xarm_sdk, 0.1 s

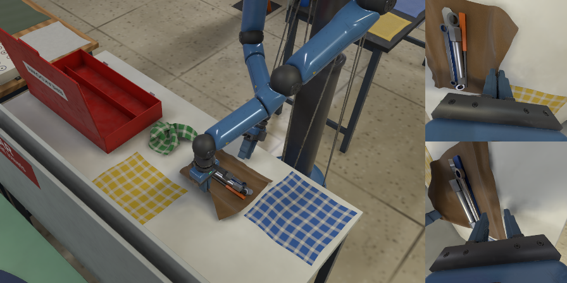R 384 17 35, 60 10 -79, -79 -1 -61, 35. L 630 37 88, -8 -5 -100, 100 0 -8, 8. Base. Camera 1336 678 1305, -52 -45 -72, -68 74 3
right.set_servo_cartesian([384.2, 16.6, 35.0, -142.5, 4.0, -86.0])
right.set_gripper_position(315)
left.set_servo_cartesian([629.8, 36.8, 87.8, -175.5, 2.9, 90.5])
left.set_gripper_position(68)
base.move(0.0, 0.0, 0.0)

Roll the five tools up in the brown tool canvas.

right.set_servo_cartesian([391.8, 16.8, 36.6, -150.3, 3.7, -87.1])
right.set_gripper_position(288)
left.set_servo_cartesian([630.2, 37.1, 87.6, -175.5, 2.9, 90.5])
left.set_gripper_position(49)
base.move(-0.1, 0.0, 0.0)
